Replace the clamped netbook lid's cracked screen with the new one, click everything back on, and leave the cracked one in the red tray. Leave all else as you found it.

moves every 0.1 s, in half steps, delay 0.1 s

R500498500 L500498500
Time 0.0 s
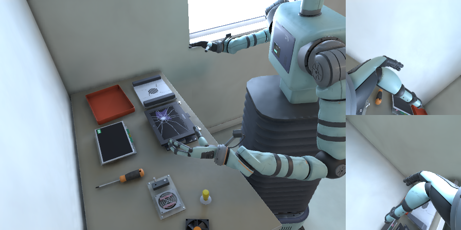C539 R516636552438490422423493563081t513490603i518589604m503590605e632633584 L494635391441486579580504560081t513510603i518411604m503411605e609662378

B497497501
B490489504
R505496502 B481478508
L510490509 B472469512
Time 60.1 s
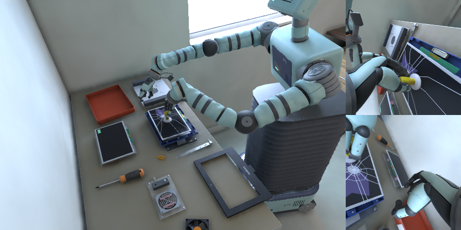C539 R446675497477597492442480421023t514515590i513564592m505536562e533638556 L474680475473594481536492407013t506477606i520453602m508448603e554656427

L502466499
hold
hold
hold
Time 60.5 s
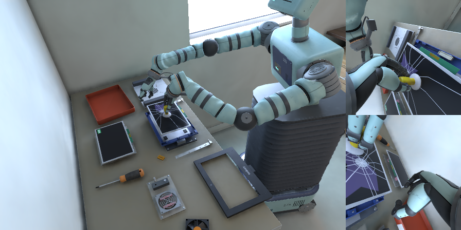C539 R446675497477597492441480421023t514515590i513564592m505536562e533638556 L474674475473594481536492407013t506477606i520453602m508448603e553653427

hold
hold
R507496502 L504496500
R510496503500502500500 L506496500
hold
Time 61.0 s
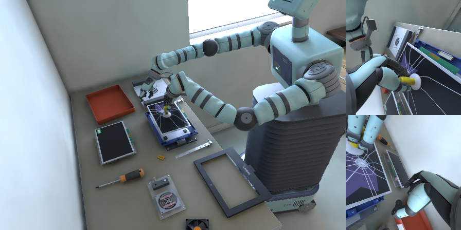C539 R447675497477597492441480422023t514515590i513564592m505536562e533638557 L475674475473594481536492407013t506477606i520453602m508448603e553653427

hold
hold
B502499500
B508494498
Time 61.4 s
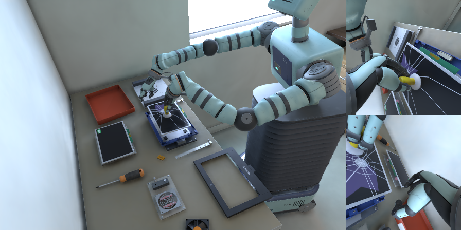C539 R447675498476597493441480422023t514515590i513564592m505536562e532638558 L475674475473594481536492407013t506477606i520453602m508448603e553653427

B517488496
B526482495
B534476493
B541471492
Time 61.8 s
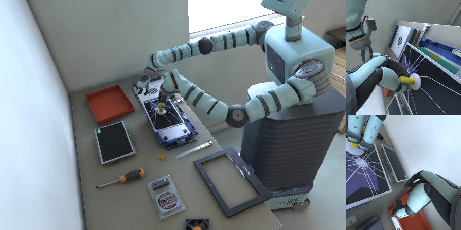C539 R436675507476597493440480423023t514515590i513564592m505536562e522638565 L463674483472594481535492407013t506477606i520453602m508448603e540653435

B547467491
B551465490
B552463489
B552463489
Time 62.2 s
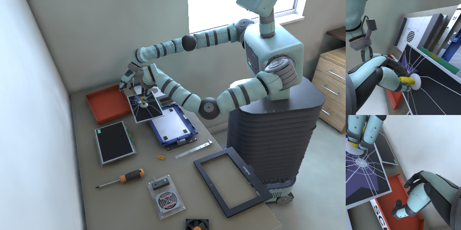C539 R412675525476597494437480425023t514515590i513564592m505536562e500638582 L438674501472594482532492406013t506477606i520453602m508448603e514653450

L504494500500500500500 B551464489
B548466490
B543470491
B537475493
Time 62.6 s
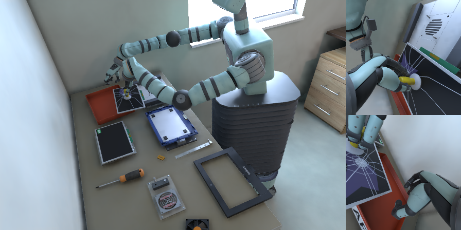C539 R392676543476597494435480427023t514515590i513564592m505536562e484638595 L418674518472594483529492405013t506477606i520453602m508448603e495653463

B529480494
B520486496
B510493498
hold
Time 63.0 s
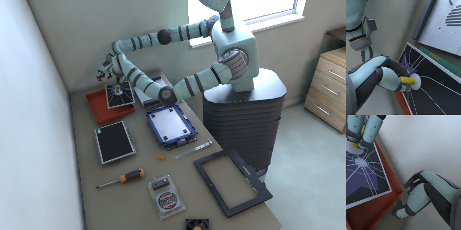C539 R379676554476597494434480428023t514515590i513564592m505536562e471638606 L405674529471594483528491404013t506477606i520453602m508448603e480653473

hold
R510492498
R504498500
hold
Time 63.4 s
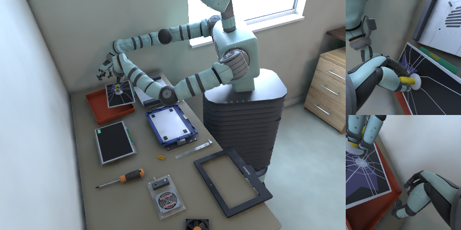C539 R381675553476597495434480428023t514515590i513564592m505536562e471638606 L406674528471594484528492404013t506477606i520453602m508448603e480653473

hold
R504494500
R506494500
L504494500
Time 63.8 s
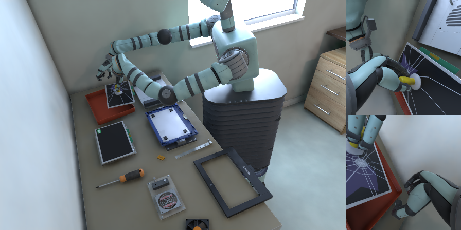C539 R380675553476597495434480428023t514515590i513564592m505536562e471638606 L406674528471594483528492404013t506477606i520453602m508448603e480653473

hold
hold
R508490499496508495500t500502500i500497500 L483496494500492500500
R511486496492516490500i500497499 L461496489500482500500
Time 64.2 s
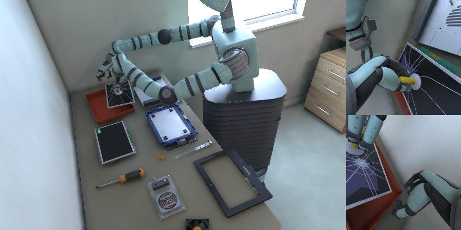C539 R381675553477597494432480429022t514515590i513564592m505536562e471638606 L404674527472594483530492405013t506477606i520453602m508448603e479652474

R512488493489522487500t500509498i501491497m500500498 L445498485499476498500
R512492491485526484500t500502500i500499500m500500501 L437506482499474498500
R512496491485528484500t500505499i501494499m500500499 L457520489500480500500
R513496490485528484500t500498501i499503501m500500501 L483530494501490502500
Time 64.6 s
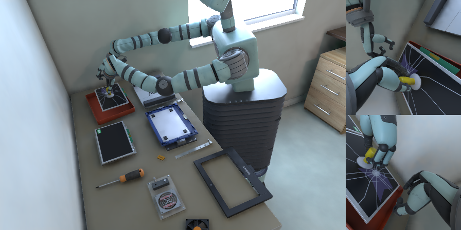C539 R382674551486598488420482443015t513520590i514559590m505536562e471637606 L393676524477595479544491411013t506477606i520453602m508448603e477646481

R513494490485528482500 L499520496
R515496488485528482500
R515496490486530482500
R513496490485530482500
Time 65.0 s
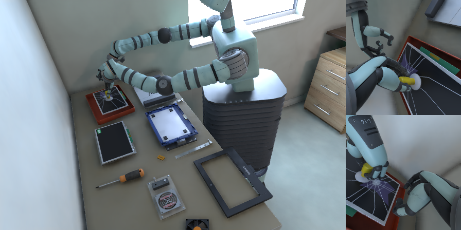C539 R385674548496598478406489467017t513519590i514561591m505536562e471636606 L391680524477595478547491412013t506477606i520453602m508448603e477646483

R513496490485528482500
R514500492485526482500
R512506493489522487500
R509512496493516492500
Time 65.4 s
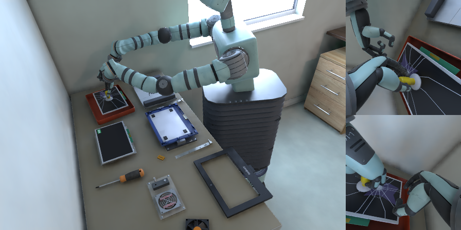C539 R386674546502595468401498485018t513519590i514561591m505536562e471636605 L391680524477595478547491412013t506477606i520453602m508448603e477646483

R508508499496508495500
R506502500
hold
hold
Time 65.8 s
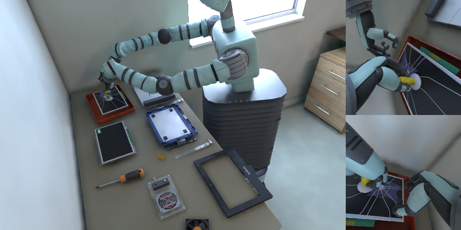C539 R387677546504594466400500490018t513519590i514561591m505536562e471637605 L391680524477595478547491412013t506477606i520453602m508448603e477646483

hold
hold
R503494501
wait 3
R504526500 L504514500500498500500
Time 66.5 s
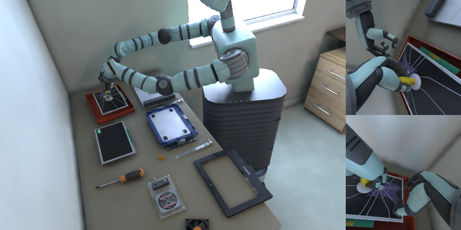C539 R387676546504594466400500490018t513519590i514561591m505536562e471637605 L391680524477595478547491412013t506477606i520453602m508448603e477646483

R504554500 L504534500
R504562500 L503540503
R505562502 L505534502500498500500
R507562502 L506522500
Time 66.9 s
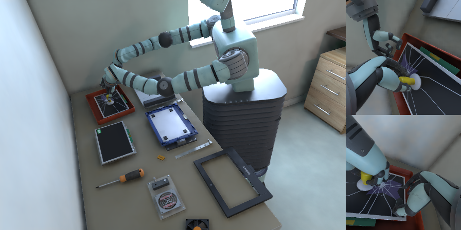C539 R387690546504594466400501490018t513518590i514561591m505536562e472644602 L391689525477595478548491413013t506477606i520453602m508448603e478650484

R507558502 L506508500
R506540500
R504522500
R505510502 L504500500
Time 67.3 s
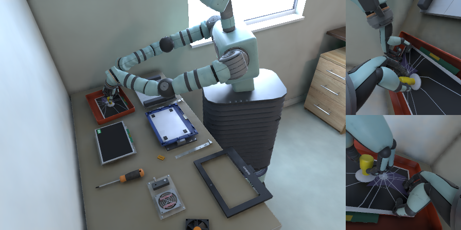C539 R387699546504594466400500490017t514519590i514561591m505536562e473648599 L392691524477595478548491413013t506477606i520453602m508448603e478650484

R505512502i500500501 L504502499501500502500
R504512500 L505500496511500506500
R504512500t499499502 L505498491522500513500
L506496487527500515500
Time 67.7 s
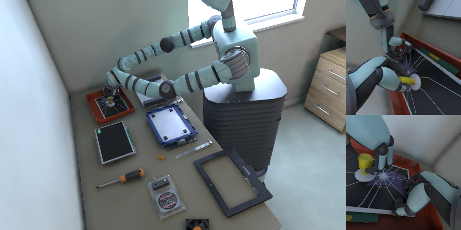C539 R387699546503594466400500490017t515519589i514561590m505536562e473648598 L392690524473595483548498413013t506477606i520453602m508448603e479652482

Rt499498502i499500502 L508496486529500514500
L508496486530500516500
Rt498498502 L508496486528500517500
Ri499501502 L508496486527500515500
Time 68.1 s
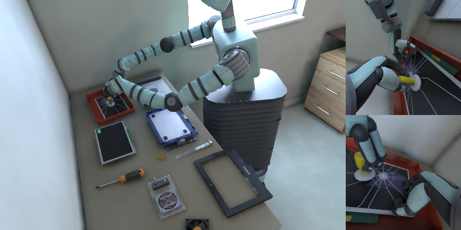C539 R387699546504594466400500490017t515518590i514560591m505536562e473648598 L393690522461592505547525415012t504475605i520453602m509446603e485665471

Rt498498503i499502503 L506496487525502514500
L503486492514500509500
L501478497505500502500
Rt498498502 L500482500
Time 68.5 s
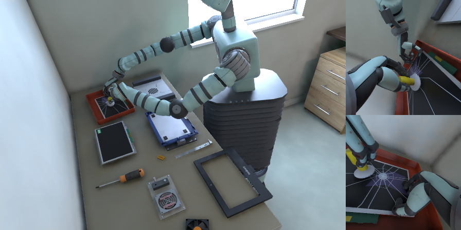C539 R387699546503594466400500490017t514518590i514560591m505536562e473648598 L394687521455588516545538419012t504475605i520454602m509447603e489669468

Ri499503502
Rt497498502 L500498500
hold
Rt497497502
Ri499504502
L498498501
Ri499504503 L496498501
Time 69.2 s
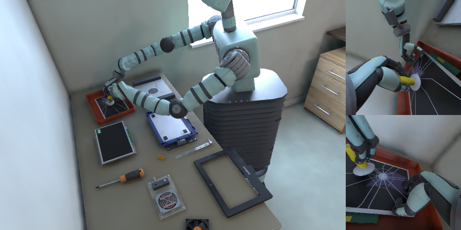C539 R387699546503594466400500490017t514518590i514560591m505536562e473648598 L394687521455588516545538419012t504475605i520454602m509447603e488669468

hold
hold
R505496502t496495502i498506502 L500476500
R505474502t496492502i498510502e494484513 L502454493
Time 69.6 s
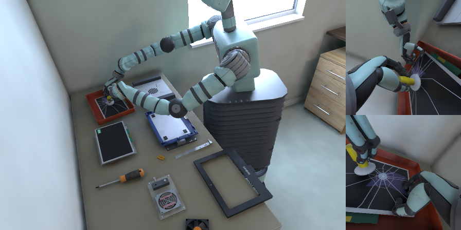C539 R387699546503594466400500490017t514518590i514560591m505536562e473648598 L393687521455588516545538419012t504475605i520454602m509447603e488668468

R504446500t497492501i498510501 L508450467495502498500
R506426500t501497499i500503499 L521454438491504495500
R509432501t502501498i500497498 L529468420489504494500
R507450502t503503498i501496498 L529486409489504494500
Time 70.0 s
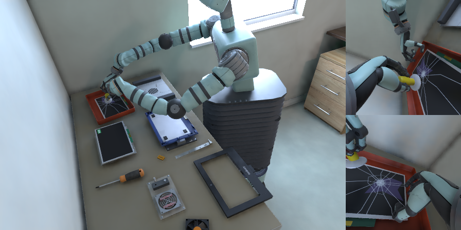C539 R386690546504594466400500490030t511511592i512569593m505536562e472643603 L394678514457589514544534417012t504475605i520454602m509447603e488664462

R504474500 L526498408489506494500
R503490501 L524500409488506492500
Ri500499500 L526500406486504492500
L526498408486504492500
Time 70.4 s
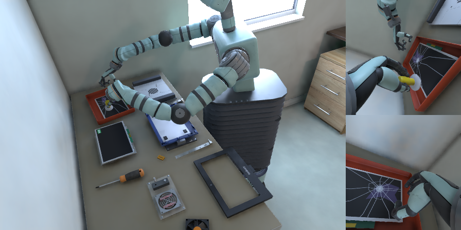C539 R387684546504594466400500490025t514514590i513566591m505536562e471640604 L401676491463593506542523412012t504475605i520454602m509447603e493661447

L527496410488506492500
L526496408488506492500
L526496408486504492500
L527498410486504492500
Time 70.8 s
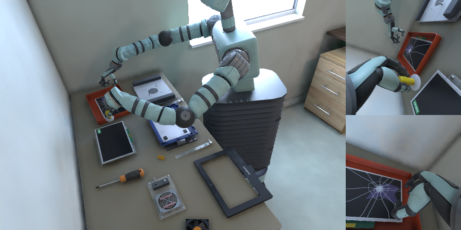C539 R387684546504594466400500490024t514514590i513565591m505536562e471640604 L406676472467594500540514409012t504475605i520454602m509447603e496658440

L525498411486504492500
L525498415489504494500
L519508439491504495500
L513518467
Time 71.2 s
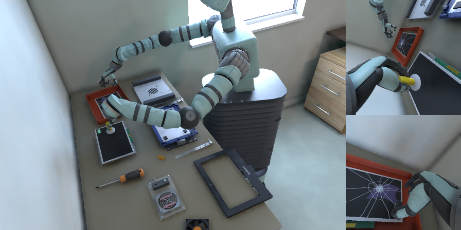C539 R387684546504594466400500490024t514514590i513565591m505536562e471640604 L412677450472596492537503407012t504475605i520454602m509447603e500653433

L506512487497500499500
L504502499497500499500
hold
hold
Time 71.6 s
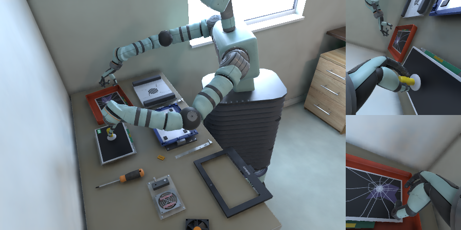C539 R387684546504594466400500490024t514514590i513565591m505536562e471640604 L412680447473596490536501407012t504475605i520454602m509447603e501653432

hold
hold
L503496503
R503498503
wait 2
R505496502
hold
L503500503
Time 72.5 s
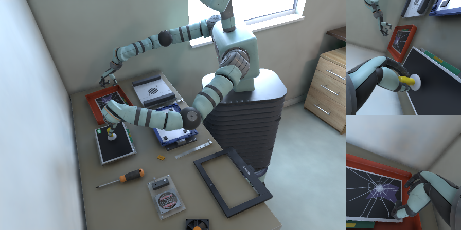C539 R387684546504594466400500490024t514514590i513565591m505536562e471640604 L413680447473596490536500407012t504475605i520454602m509447603e501653432

L503510503
L503516503
L504516505
L504512505
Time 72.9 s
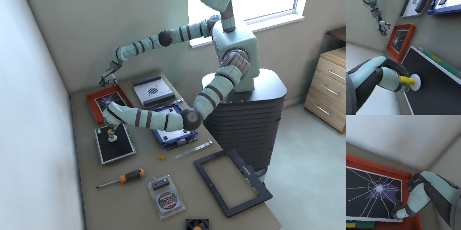C539 R387684546504594466400500490024t514514590i513565591m505536562e471640604 L413683448473596490536500407012t504475605i520454602m509447603e502655433

L503510503
L503506501
L503504501
hold
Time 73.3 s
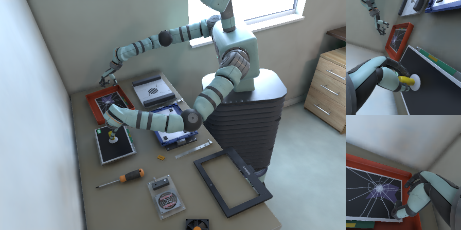C539 R387684546504594466400500490024t514514590i513565591m505536562e471640604 L413685448473596490536501407012t503475605i520454602m509447603e502656433

hold
L501498502
L501492502
L506476504
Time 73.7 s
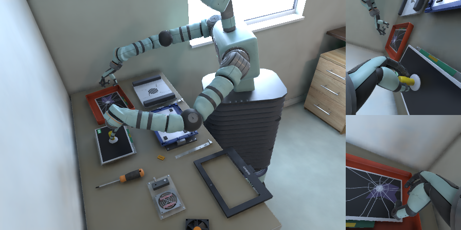C539 R387684546504594466400500490024t514514590i513565591m505536562e471641604 L413685448474596490536500407012t503475605i520454602m509447603e502656433

L511456506
L534454515
L567466528
L587480537
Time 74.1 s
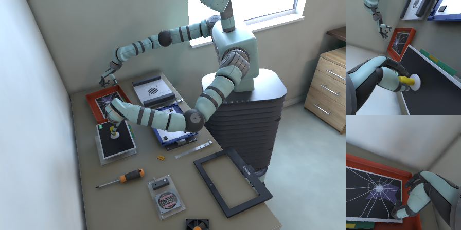C539 R387684546504594466400500490024t514514590i513565591m505536562e471640604 L418678450473596490537500407012t503475605i520454602m509447603e504654430

L595492540
L596496542
L594496543e564510471
L594496543
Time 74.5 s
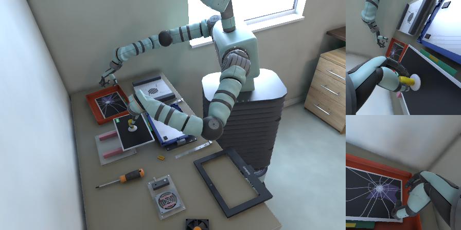C539 R387684546504594466400500490024t514514590i513565591m505536562e471641604 L440677459473596489537500407012t503475605i520454602m509447603e524657418

L594496543
L593496541
L596496542e559498486
L593496541
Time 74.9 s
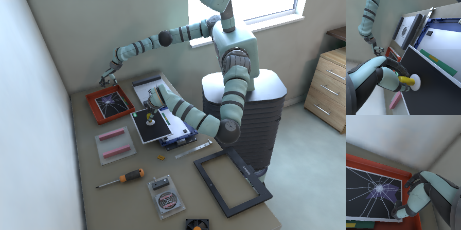C539 R387684546504594466400500490024t514514590i513565591m505536562e471641604 L458677467473596490537500407012t503475605i520454602m509447603e535656414

L590498538
L571508532
L540520519
L518522508
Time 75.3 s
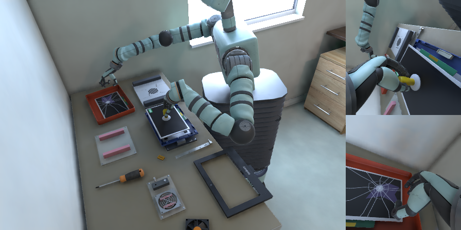C539 R387684546504594466400500490024t514514590i513565591m505536562e472640604 L475679474473596490536500407012t503475605i520454602m509447603e547655412

hold
hold
hold
hold
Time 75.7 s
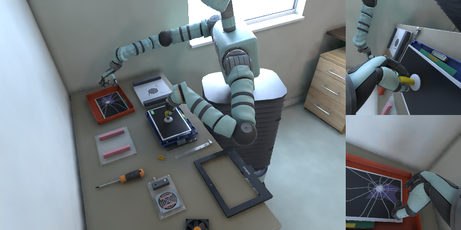C539 R387684546504594466400500490024t514514590i513565591m505536562e472640604 L476682474474596490536501407012t503475605i520454602m509447603e549657413

hold
L501506502499500503500
L501516502497498503500e501526508
L503514503e501522508
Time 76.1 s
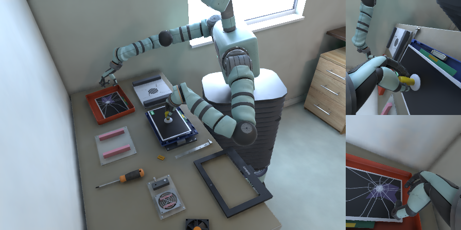C539 R387684546504594466400500490024t514514590i513565591m505536562e471641604 L475684474472596489537500407012t503475605i520454602m509447603e549660414

L503508503
hold
hold
hold
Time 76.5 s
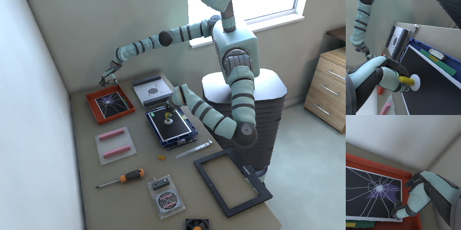C539 R387684546504594466400500490024t514514590i513565591m505536562e471641604 L476685474472595489537500407012t503475605i520454602m509447603e550661414

hold
hold
L503500501
L503502501503500501500
L503500497512500504500
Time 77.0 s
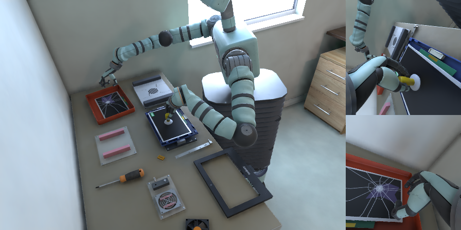C539 R387684546504594466400500490024t514514590i513565591m505536562e471640604 L476685474472595489537500407012t503475605i520454602m509447603e550661414

L505498491523500508500
L506496489529500512500
L508496486530500512500
L508496486530500512500
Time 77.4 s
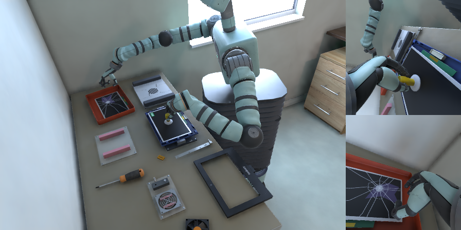C539 R387684546504594466400500490024t514514590i513565591m505536562e471641604 L476685474467594503537516408012t502474605i520454602m509446603e558667417

L506498489529500512500
L505500490527500513500
L505498490526500511500
L504488494
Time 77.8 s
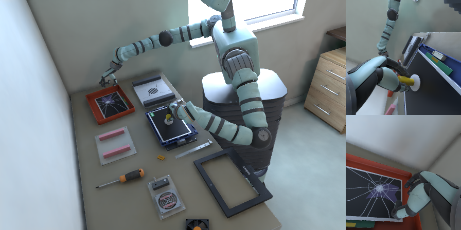C539 R387684546504594466400500490024t514514590i513565591m505536562e471641604 L477684471457587525533541415011t502474605i520454602m509446603e569677425

L502480499505500502500
L501482504
hold
hold
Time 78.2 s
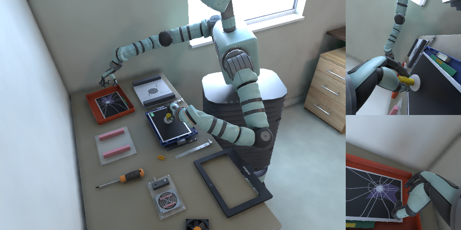C539 R387684546504594466400500490024t514514590i513565591m505536562e471641604 L477682471456585529533545417011t502474605i520454602m509446603e569677425

hold
L491486488499494496500e484496493
L477474475495488493500
L460480458492480490500
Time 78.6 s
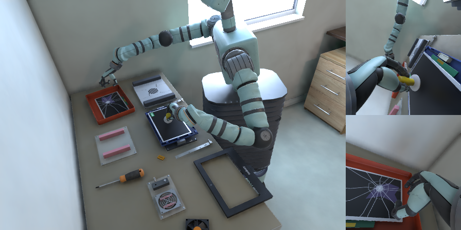C539 R387684546504594466400500490024t514514590i513565591m505536562e471641604 L475680469457586527536544418011t502474605i520454602m509446603e567675423

L446490444489474489500
L441492437489472487500
L438492436488470485500
L438494434486470486500
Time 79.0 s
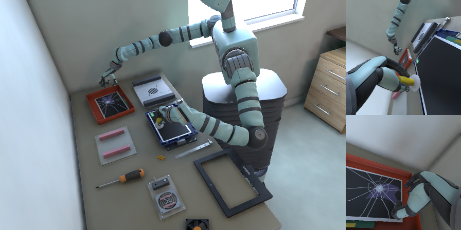C539 R387684546504594466400500490024t514514590i513565591m505536562e471641604 L463678456462591513555534423011t502474605i520454602m509446603e557666416

L438494434487470488500e446466483
L438494434487468488500e442466488
L438494434488468485500e440464489
L438492436488470485500e435464493
